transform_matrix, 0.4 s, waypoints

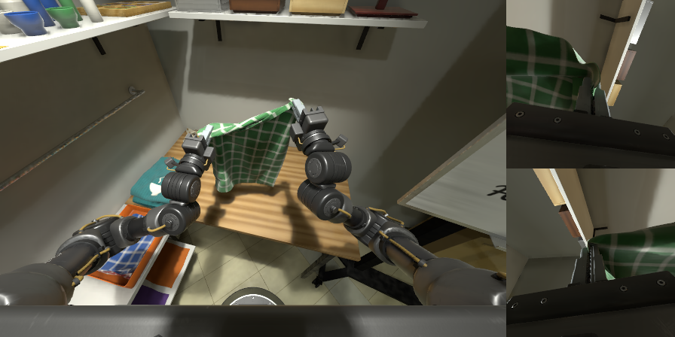R 576 -123 597, 96 21 20, 21 0 -98, 3. L 577 139 511, 97 -20 14, -14 2 99, 3. Base. Head 0 49. Camera 126 0 838, 66 0 -75, 0 -100 0
right matrix: 0.204 0.206 0.957 0.576 -0.978 -0.002 0.209 -0.123 0.045 -0.979 0.201 0.597; gripper: 0.003
left matrix: 0.205 -0.139 0.969 0.577 0.979 0.023 -0.204 0.139 0.006 0.990 0.141 0.511; gripper: 0.003
base: 0.000 0.000 0.000
head: 0.000 0.852

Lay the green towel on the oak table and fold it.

right matrix: 0.204 0.210 0.956 0.578 -0.978 -0.003 0.210 -0.123 0.047 -0.978 0.204 0.595; gripper: 0.005
left matrix: 0.206 -0.135 0.969 0.579 0.978 0.031 -0.204 0.140 -0.003 0.990 0.139 0.511; gripper: 0.000
base: -0.099 0.003 -0.058
